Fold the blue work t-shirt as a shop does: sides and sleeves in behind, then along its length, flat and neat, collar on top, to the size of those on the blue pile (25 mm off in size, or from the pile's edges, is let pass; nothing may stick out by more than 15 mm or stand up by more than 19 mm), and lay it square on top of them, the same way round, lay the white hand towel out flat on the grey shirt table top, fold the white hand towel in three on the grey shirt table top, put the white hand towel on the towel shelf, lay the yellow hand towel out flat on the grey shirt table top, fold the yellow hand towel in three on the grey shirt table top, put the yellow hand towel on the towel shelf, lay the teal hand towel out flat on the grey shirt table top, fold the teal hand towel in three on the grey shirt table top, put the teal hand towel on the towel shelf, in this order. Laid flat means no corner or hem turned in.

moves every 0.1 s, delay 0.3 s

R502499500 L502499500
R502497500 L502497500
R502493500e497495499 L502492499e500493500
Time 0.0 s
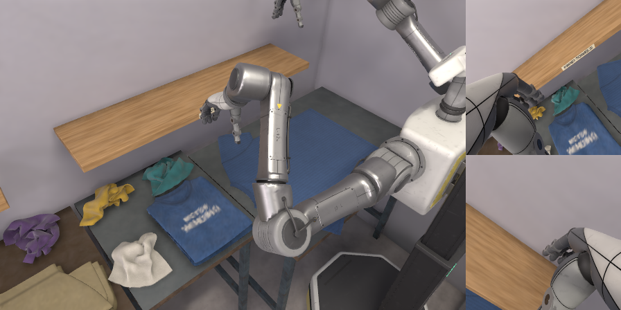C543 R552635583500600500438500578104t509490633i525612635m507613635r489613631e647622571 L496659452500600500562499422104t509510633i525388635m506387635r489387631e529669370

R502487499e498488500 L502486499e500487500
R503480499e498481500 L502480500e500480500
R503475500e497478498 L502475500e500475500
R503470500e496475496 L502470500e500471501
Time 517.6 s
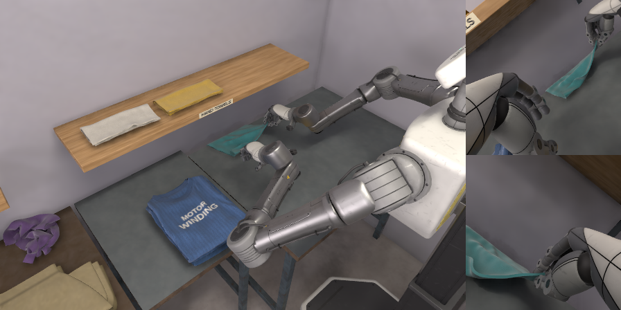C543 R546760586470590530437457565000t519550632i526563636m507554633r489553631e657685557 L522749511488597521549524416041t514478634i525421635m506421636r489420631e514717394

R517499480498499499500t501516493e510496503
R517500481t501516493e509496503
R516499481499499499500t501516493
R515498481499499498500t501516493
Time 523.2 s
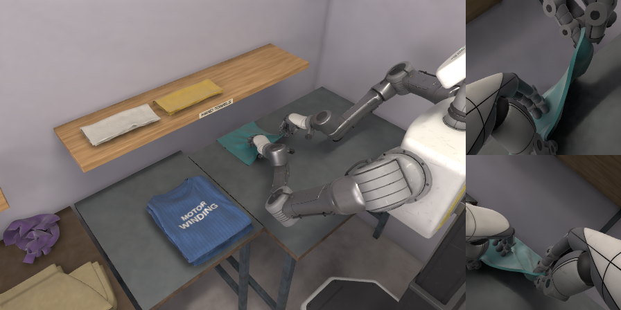C543 R561760568473593525433463565000t519550633i526563636m507554633r489553631e669683559 L531780565481589541538545419044t514479634i525419635m506419636r489418631e544728437

R501500500t501516493 L499501496t499505501
R502502501501500501500t501516493e499501500 L501500493499499500500
R503506502t501516493 L502499488498499499500
R503508503501500501500t501516493 L503497485497499499500t499507501
R504510503501501501500t501516493 L500496484496498498500t499506500
R504510504502501502500t501516493 L496496486495497497500
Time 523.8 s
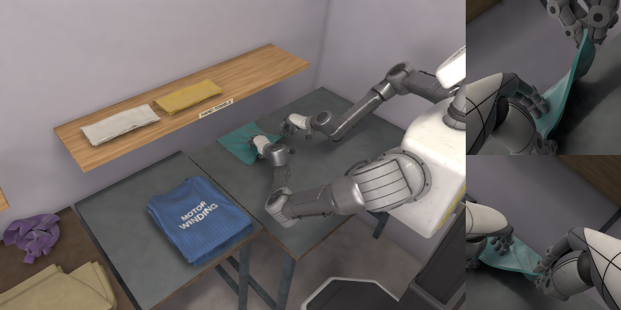C543 R561761569472593525434462565000t519550633i526563636m507554633r489553631e669683559 L532780563482590539539543419043t514479634i525419635m506419636r489418631e543729435

R504511504t501516493 L493495489494497497500t500500499e488491500
R503511504502500502500t501516493 L491495489494498497500t501497500
R503510504502501502500t501516493 L490495489494498497500
R503510504t501516493 L489496489493497497500t500497500
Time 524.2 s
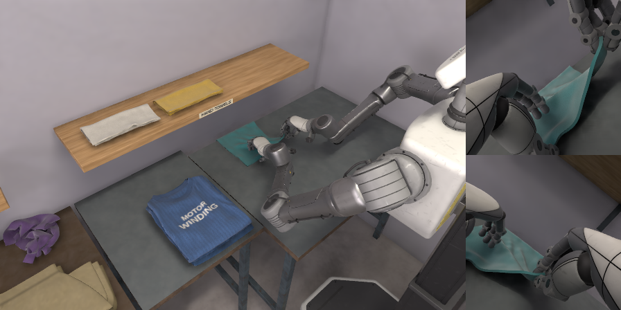C543 R563766571471592527435460565000t519550633i526563636m507554633r489553631e671688558 L530779557484593533543537417049t513484634i525419635m506419636r489418631e539728432

R502509504501501501500t501516493 L489496491493497497500
R502512504502501502500t501516493e497509496 L489498492494497496500r500501500
R502513503t501516493e496510495 L489500493494497496500
R501512503502500502500t501516493 L488501494494497497500t500499500
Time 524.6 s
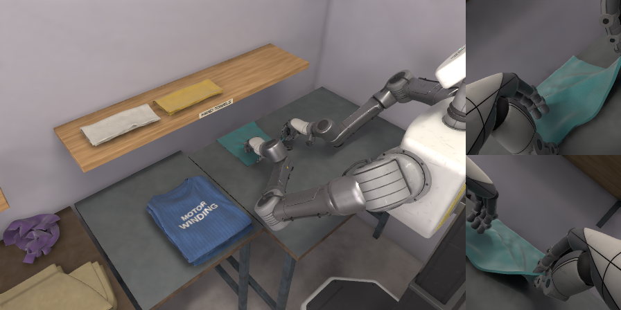C543 R564771574470591529437458565000t519550633i526563636m507554633r489553631e671692556 L526777553487596523547527416045t513480634i525419635m506419636r489417631e534725431

R501511502t501516493 L488501495495497497500
R501510502501501501500t501516493 L489501495496497497500
R500506501501501501500t501516493 L493500496497498498500
R500504500t501516493 L495500497498499499500
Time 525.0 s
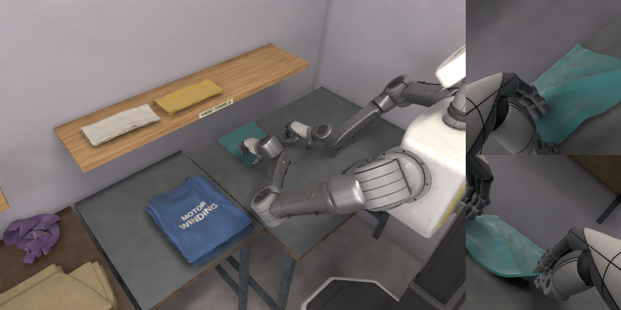C543 R564776576468589531438455564000t519550633i526563636m507554633r489553631e671696554 L521778551491598515552518416045t514480634i525419635m506419636r489418631e532722432

Rt501516493
Rt501516493
Rt501516493
Rt501516493
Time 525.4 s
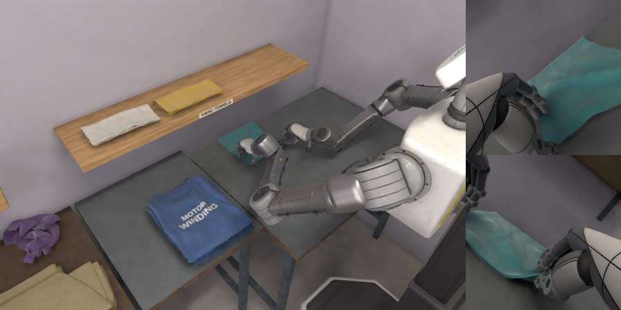C543 R564778576467589532439454564000t519550633i526563636m507554633r489553631e671698553 L519779550493599512554514417044t514479634i525419635m506419636r489418631e531721433

Rt501516493 L500500499499500500500i500501500m500501500r500501500
Rt501516493 L500501498
Rt501516493 L501503497498500499500t500499500
Rt501516493 L504506498498500498500
Rt501516493 L507508501497500498500t500498500m500501500
Rt501516493 L508509502t500499500
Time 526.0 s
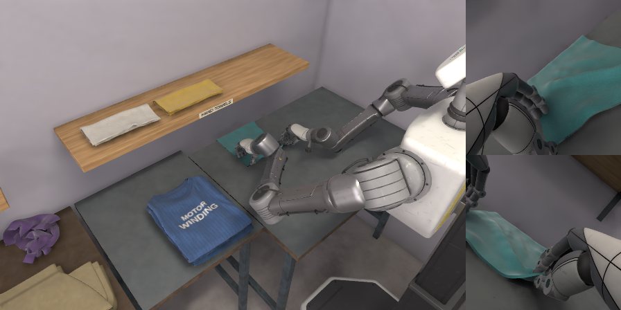C543 R564778576467589532439454564000t519550633i526563636m507554633r489553631e671698553 L519780549493599511554513417044t514479634i525420635m506420636r489419631e531721433

Rt501516493 L506507502498500499500t500498500i500502500m500502500r500502500
Rt501516493 Lt500496500r500505500
Rt501516493 L502505501t501492499i500504499m500503499r500506500
Rt501516493 L501504501501500500500t501485497i499508499m500505499r500505500
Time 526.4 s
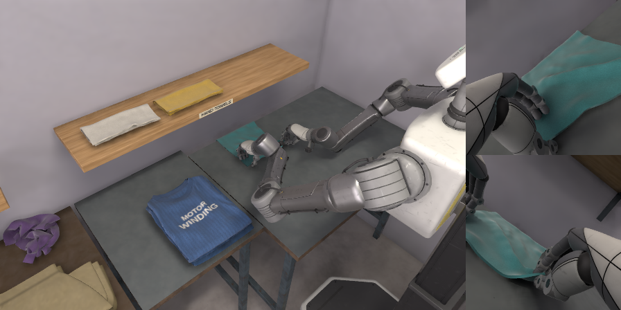C543 R564778576467589532439454564000t519550633i526563636m507554633r489553631e671698553 L521782550495600507554509416041t514478634i525420635m506421636r489419631e533721436

Rt501516493 L500504501502500501500t501485497m500504499r500503500
Rt501516493 L499503501t501483496i499508499m500505499r500503500
Rt501516493 L500501501502499501500t500486496i500508498m500506499r500504500
Rt501516493 L500501500t500490497i500508498m500506499r500504500
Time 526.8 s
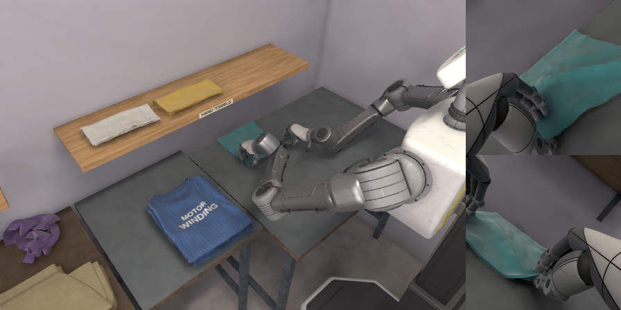C543 R564778576467589532439454564000t519550632i526563636m507554633r489553631e670698553 L522783550496600506554508416027t516468633i524427635m506425635r489426631e534721437

Rt501516493 L500501500t499494498i500507498m500505499r500504500
Rt501516493 L499501500501500501500t499495499m500505499r500503500
Rt501516493 L499501500502500501500t499496499m500504500r500503500
Rt501516493 Lt499495499i499505499m500503500
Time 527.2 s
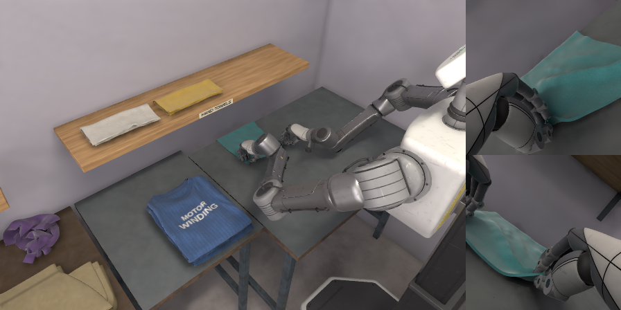C543 R564778576467589532439454564000t519550633i526563636m507554633r489553631e671698553 L521783552495599508554510417006t518455629i524434633m506431634r489431631e534721437

Rt501516493 L499500499502500501500t499494498i499506499m500503500r500502500
Rt501516493 L499500499502500501500t499493498m500503499r500502500
Rt501516493 L499500500502500501500t500492497i499507498m500504499r500502500
Rt501516493 L498500500502500501500t500492497r500502500
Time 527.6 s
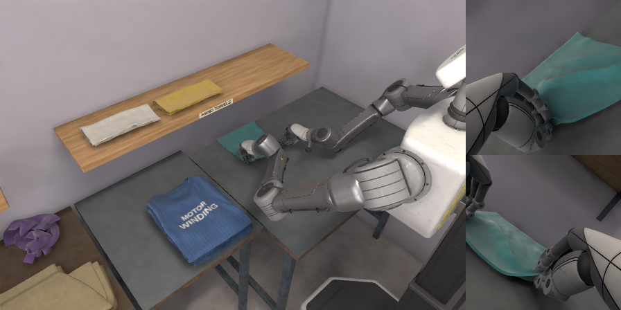C543 R564778576467589532439454564000t519550632i526563636m507554633r489553631e671698553 L521783552493599510554512417003t518454630i524436633m506434634r489434632e535722437

Rt501516493 L498501500503500502500t500492497
Rt501516493 L498501500503500502500t500491497i500508498m500503499r500501500e501500501
Rt501516493 L499501500504500502500t500491498
Rt501516493 L499501500504500503500t500491497r500501500
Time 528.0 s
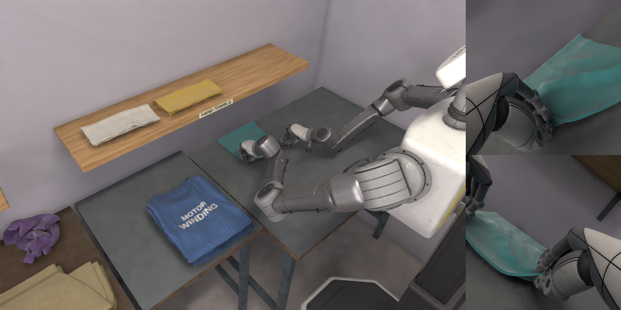C543 R564778576467589532439454564000t519550632i526563636m507554633r489553631e671698553 L520783553492599513554515417002t518454630i524436634m507436633r489437631e535723436

Rt501516493 L499501500504500503500t500490496i499509497m500504499r500502500
Rt501516493 L499501500504500502500t500490496m500505499
Rt501516493 L499500500503500502500t500490496
Rt501516493 L499500499502500501500t500490496
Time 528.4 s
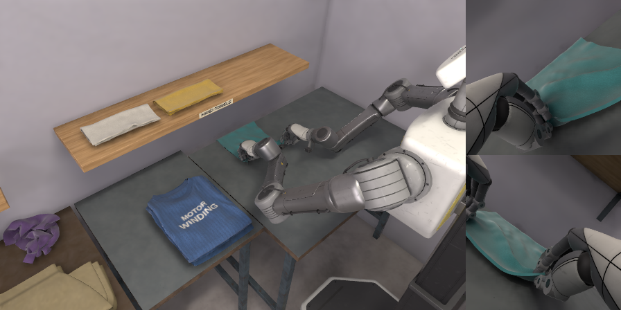C543 R564778576467589532439454564000t519550632i526563636m507554633r489553631e671698553 L520783554488598518553522418001t518453631i525436635m507436634r489438631e536724435

Rt501516493 Lt500490496i499510497r500501500
Rt501516493 L499497498t500490497
Rt501516493 L500494498t500490497
Rt501516493 L501491496t500489496i498511497m499505499
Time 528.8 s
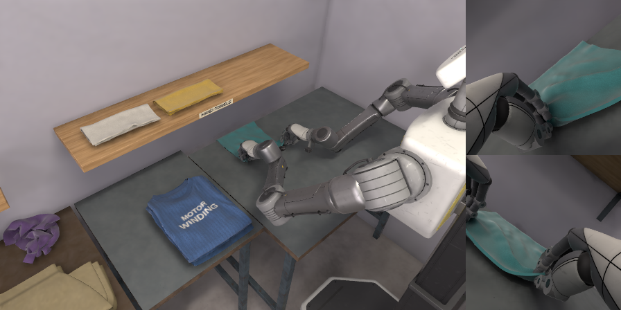C543 R564778576467589532439454564000t519550633i526563636m507554633r489553631e671698553 L520783554486597521553526419001t518453631i525436635m507437634r489439631e537725435

Rt501516493 L502490495t500488495i498511496m499506498r500501500
Rt501516493 L502493496t500488495i498512496r500502500
Rt501516493 Lt501487495m500506498
Rt501516493 L500499498t501487495
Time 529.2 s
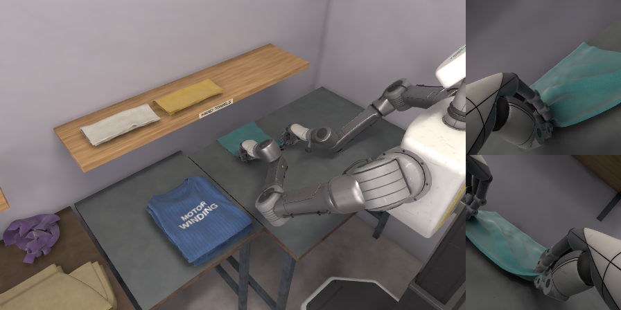C543 R564778576467589532439454564000t519550633i526563636m507554633r489553631e671698553 L520781553486597522553526419001t518454632i525436635m506437635r489440631e535725433

Rt501516493 Lt501487495
Rt501516493 Lt501487495m500506497
Rt501516493 Lt501487495
Rt501516493 Lt501487495
R501499499t501516493 L500499498t501487495
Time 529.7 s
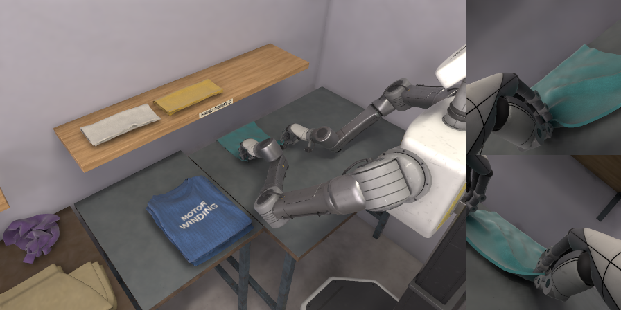C543 R564778576467589532439454564000t519550633i526563636m507554633r489553631e671698553 L520780553486597522553526419001t518454632i525436635m507437635r489442631e535725433

R502498498t501516493 L501498497501500501500t501487495
R503497496t501516493 L502497494502500501500t501487495
R504496494t501516493 L503496491502500501500t501487495
R505495491t501516493 L505494487503500502500t501487494r500501500
R506494489t501516493 L507492484504500503500t501487494
R507494487t501516493e503497502 L510492480505501503500t501487494e497509478
R509494485t501516493e504497502 L512492477506501504500t501487495e498509475
